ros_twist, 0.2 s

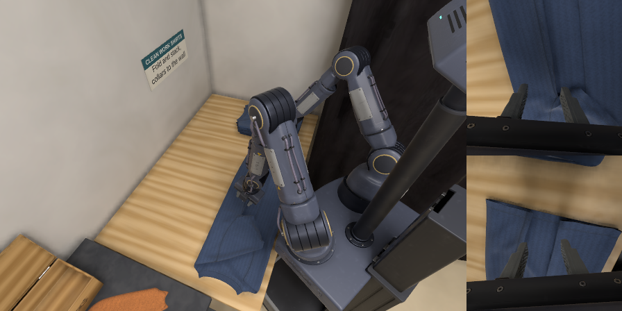R 480 -129 83, 18 13 -97, -70 -68 -22, 48. L 364 178 87, 28 4 -96, -93 -24 -28, 48. Base. Camera -82 529 980, 55 -38 -74, -61 -79 -5

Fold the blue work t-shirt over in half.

right_twist: {linear: {x: -0.029, y: -0.022, z: 0.003}, angular: {x: -0.11, y: 0.05, z: 0.61}}
right_gripper: {position: 0.048}
left_twist: {linear: {x: 0.067, y: -0.079, z: 0.010}, angular: {x: -0.09, y: 0.04, z: 0.53}}
left_gripper: {position: 0.051}
cmd_vel: {linear: {x: 0.000, y: 0.000}, angular: {z: 0.00}}
